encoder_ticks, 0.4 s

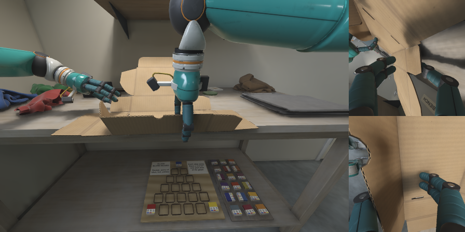R joints 92 41 -64 110 68 -94 83, 468 -38 814, 16 1 -99, 99 4 16, 53, tips 0 -36 146, 12 34 147, -12 34 147. L joints 74 56 -42 56 130 -75 -134, 627 203 848, 6 -86 -51, 73 39 -57, 47, tips 0 32 146, 12 -31 147, -12 -31 147. Torso joints 402. Base. Camera 190 -4 965, 92 -3 -39, -4 -100 0
3091,2519,1315,3295,2821,975,2989,53,0,-36,146,12,34,147,-12,34,147,2895,2690,1567,2686,3525,1195,519,47,0,32,146,12,-31,147,-12,-31,147,402,0,0,2048

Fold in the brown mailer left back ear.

3085,2516,1312,3277,2829,981,2975,57,0,-37,145,12,38,148,-12,38,148,2821,2791,1573,2934,3595,1341,777,47,0,33,145,12,-32,147,-12,-32,147,401,0,0,2048
